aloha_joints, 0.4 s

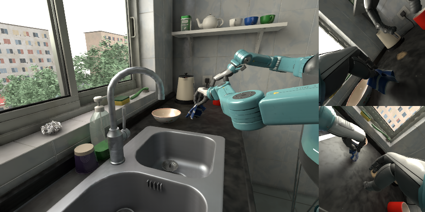R joints 102 86 -78 130 -110 72 -132, 469 -350 155, 0 0 -100, 100 -1 0, 43, tips 15 18 124, 21 76 125, 4 76 125. L joints 84 -10 -86 73 9 -44 65, 574 -258 107, 44 -36 -82, -58 59 -57, 0, tips 13 -36 125, 22 -48 125, 5 -49 125. Torso joints 204. Camera 439 638 349, 37 -89 -28, -93 -38 -2
[1.474, -0.182, -1.504, 1.278, 0.157, -0.771, 1.133, 0.00, 0.013, -0.036, 0.125, 0.022, -0.048, 0.125, 0.005, -0.049, 0.125, 1.779, 1.498, -1.368, 2.276, -1.920, 1.259, -2.307, 0.45, 0.015, 0.018, 0.124, 0.021, 0.076, 0.125, 0.004, 0.076, 0.125, 0.204]

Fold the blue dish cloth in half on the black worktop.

[1.333, -0.201, -1.533, 1.304, -0.220, -0.921, 1.411, 0.00, 0.017, -0.053, 0.119, 0.020, -0.038, 0.121, 0.005, -0.045, 0.123, 1.779, 1.499, -1.368, 2.277, -1.920, 1.259, -2.307, 0.45, 0.014, 0.017, 0.124, 0.021, 0.076, 0.126, 0.004, 0.075, 0.125, 0.204]
